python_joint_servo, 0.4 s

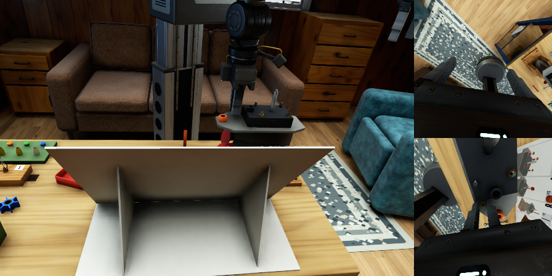R joints 107 26 -124 115 -60 3 -63, 469 -204 189, 0 0 -100, 85 -52 0, 17. L joints 123 22 -129 78 -71 35 141, 608 281 368, 0 0 -100, 0 -100 0, 110. Torso joints 814. Base. Camera 899 -651 484, -64 55 -54, 60 79 8
right.servo_j([1.867, 0.449, -2.168, 2.007, -1.040, 0.058, -1.100])
right.gripper.move(0.017)
left.servo_j([2.147, 0.387, -2.260, 1.362, -1.246, 0.609, 2.459])
left.gripper.move(0.110)
torso.move(0.814)
base.move(0.000, 0.000, 0.000)

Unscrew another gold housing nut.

right.servo_j([1.952, 0.427, -2.058, 1.985, -1.137, 0.189, -0.419])
left.servo_j([2.148, 0.384, -2.262, 1.355, -1.248, 0.613, 2.455])
torso.move(0.812)
